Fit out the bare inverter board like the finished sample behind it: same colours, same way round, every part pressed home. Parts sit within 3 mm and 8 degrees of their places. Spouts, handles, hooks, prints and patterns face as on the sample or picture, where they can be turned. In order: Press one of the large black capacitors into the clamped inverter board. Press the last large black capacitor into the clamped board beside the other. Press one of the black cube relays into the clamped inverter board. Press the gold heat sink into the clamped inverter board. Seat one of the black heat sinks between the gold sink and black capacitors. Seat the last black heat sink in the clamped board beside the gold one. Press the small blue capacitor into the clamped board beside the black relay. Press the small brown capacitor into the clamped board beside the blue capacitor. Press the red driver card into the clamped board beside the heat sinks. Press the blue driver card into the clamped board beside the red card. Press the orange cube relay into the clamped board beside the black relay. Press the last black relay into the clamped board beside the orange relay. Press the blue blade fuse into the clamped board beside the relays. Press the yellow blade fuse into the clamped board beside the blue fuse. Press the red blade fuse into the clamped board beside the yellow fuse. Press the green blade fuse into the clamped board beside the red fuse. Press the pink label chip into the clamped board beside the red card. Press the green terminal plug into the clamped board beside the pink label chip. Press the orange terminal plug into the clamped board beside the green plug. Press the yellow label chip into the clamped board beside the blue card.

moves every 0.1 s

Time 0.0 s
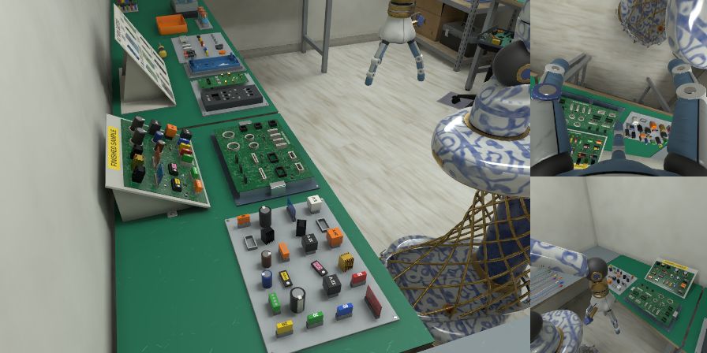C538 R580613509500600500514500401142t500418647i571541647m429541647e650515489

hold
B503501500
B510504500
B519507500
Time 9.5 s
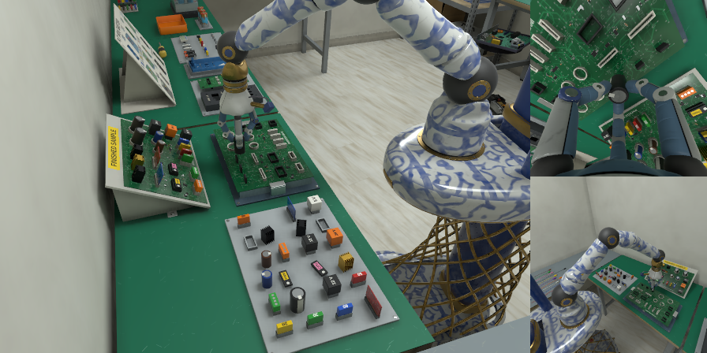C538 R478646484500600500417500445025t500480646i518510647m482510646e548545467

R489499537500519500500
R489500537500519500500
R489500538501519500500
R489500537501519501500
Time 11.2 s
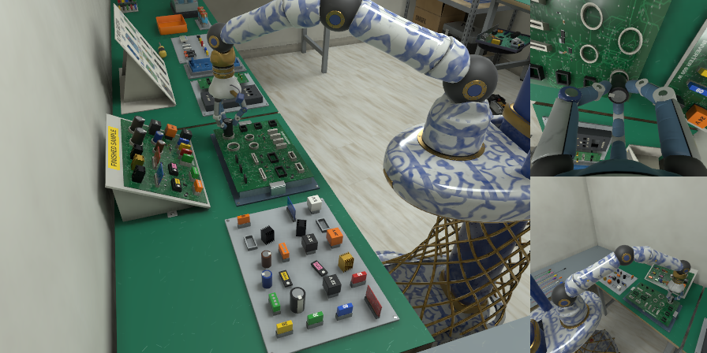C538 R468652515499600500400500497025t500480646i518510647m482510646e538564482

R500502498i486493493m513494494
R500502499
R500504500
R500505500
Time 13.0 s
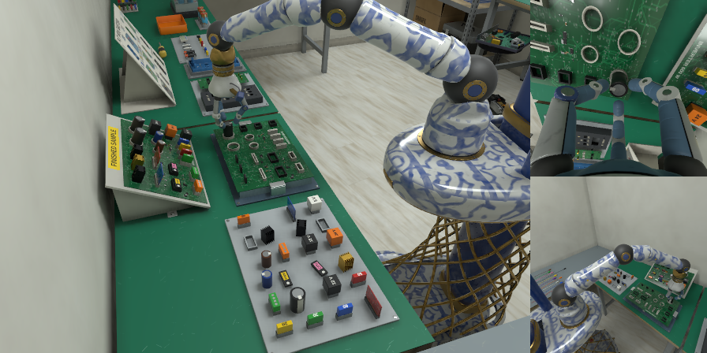C538 R468650514500600500400500497034t500476647i522512647m479512647e538563482

Rt500505500i495497500m505497500
R500499500t500505500i495497500m505497500
R500502500t500505500i494497499m505497499
Rt500505500i494497499m505497499
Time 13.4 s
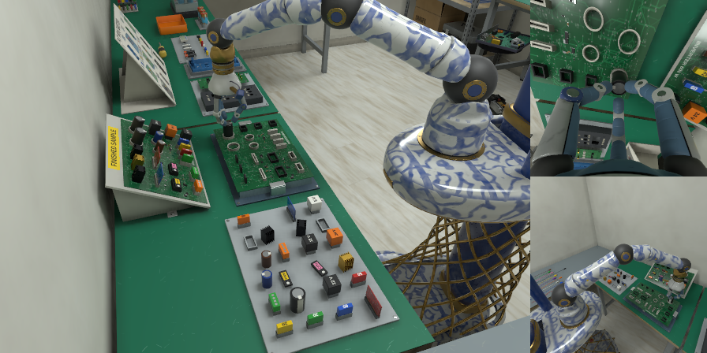C538 R468649514500600500400500497020t500482647i516509647m484509647e539562482

Rt500505500i495497500m505497500
R500500500t500505500i496498500
R500501500t500505500i496498500m504498500
Rt500505500i495497500m505497500
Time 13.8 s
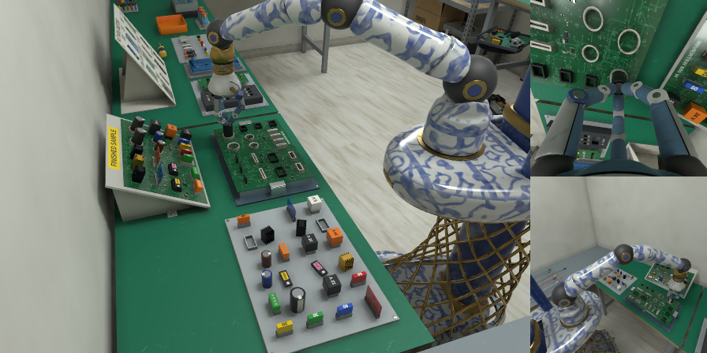C538 R468649514500600500400500497009t500488647i510506647m489506647e539563482

Rt500505500m505497500
R500501500t500505500i495497500m505497500
R500505500t500505500i495497500m505497500
R500508500t500502499i497498498m503498498
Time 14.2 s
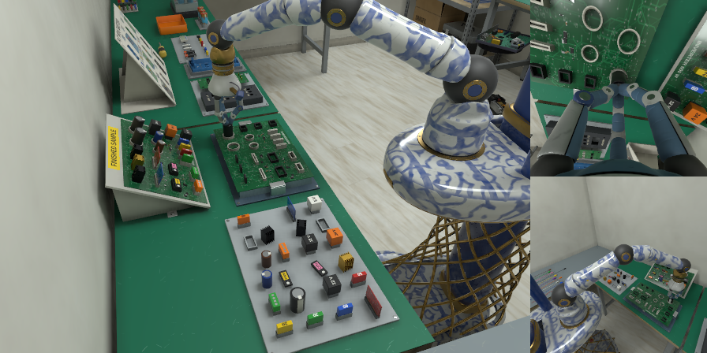C538 R468650514499600500400499497000t500492648i507504648m493504648e538563482

R501512500t500506497i492496496m508496496
R501515500500500499500t500510495i487493493m513493493
R500515500t500511495i487493492m513493492
hold
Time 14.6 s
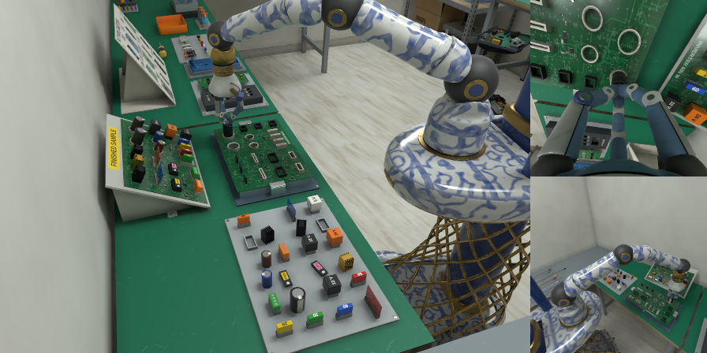C538 R468650514499600501400499497000t500493646i506504646m494504647e538563482

Ri488493493
hold
R500513500
R500509500
R500503500t500509496m512493493
R500491498t500502498i495497496m505497496
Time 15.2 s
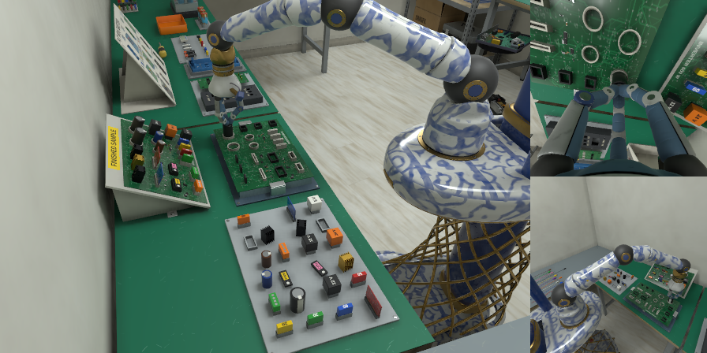C538 R468650514500600500400500497000t500494646i506504647m494504646e538563482

R502479494t500488500i509505500m491505500
R505477483500502500500t500479500i518510500m482510500
R508485472500503500500t500480501i518510501m482510501
R511493460500504500500t500488500
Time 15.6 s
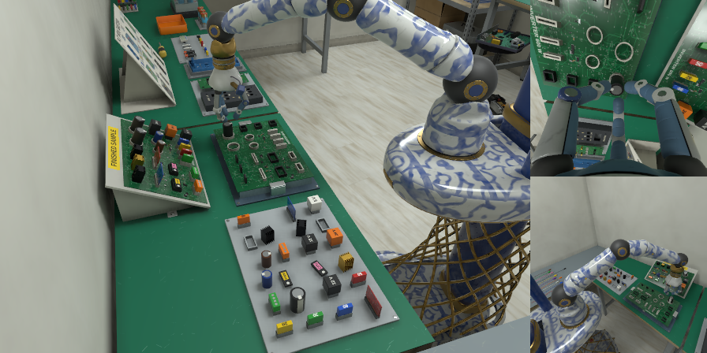C538 R470643507500600500400500500030t500476647i519511646m481511646e541556477

R514497452500505500500
R516499447500505499500
R515500446500505499500e512482467
R515500446500506499500e513485467
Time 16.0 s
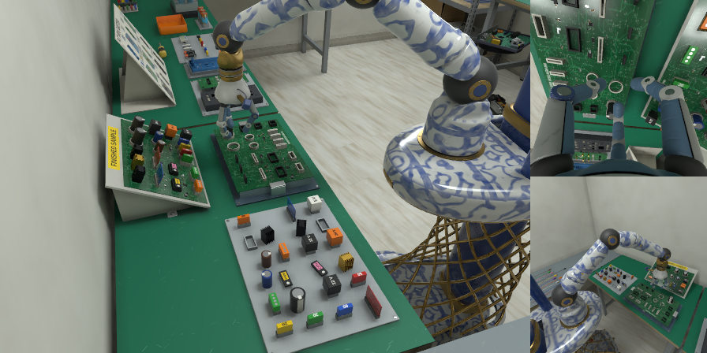C538 R476642486500600501400500507041t500471646i525514647m475514647e547546464

R516500445499506500500
R516500445499505500500
R516500445500505499500
R515500444500506499500
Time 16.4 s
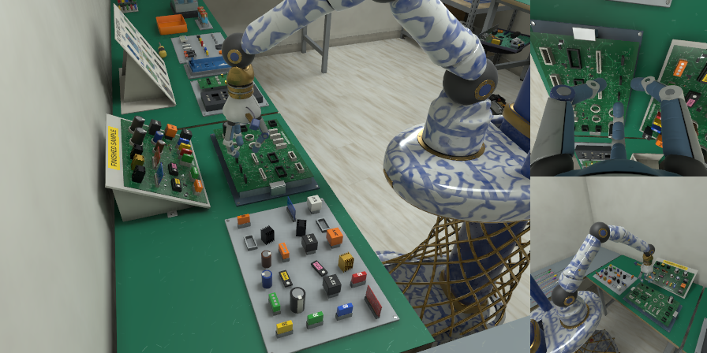C538 R483642463500600501401500515042t500471646i525514647m475514647e554541452

R515500444499506500500
R516499445499505500500
R516500446500505499500
R515500445500505499500
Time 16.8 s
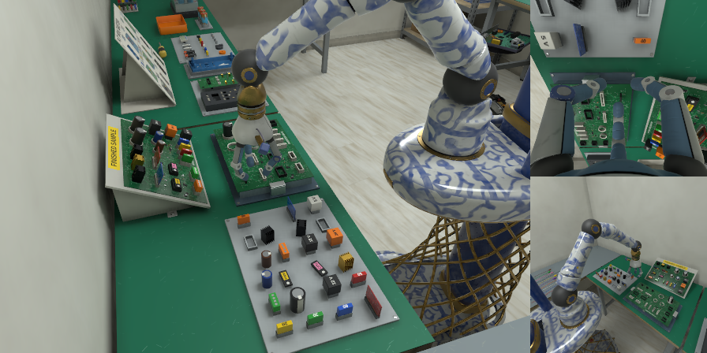C538 R490642440500600501403500523042t500471646i525514647m475514647e560538442

R515500445499506500500
R516500446499506500500
R516500446500505500500
R516500445500505500500
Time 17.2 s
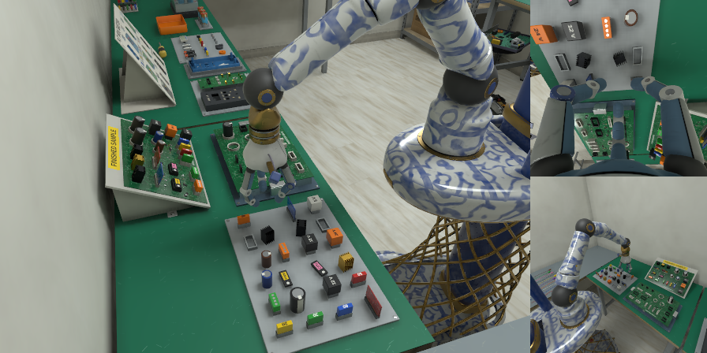C538 R497642417500600501405500531042t500471646i525514647m475514647e565539432

R516500445499505500500e512506474
R516500446499506500500
R516501446500506500500
R515504445500505500500
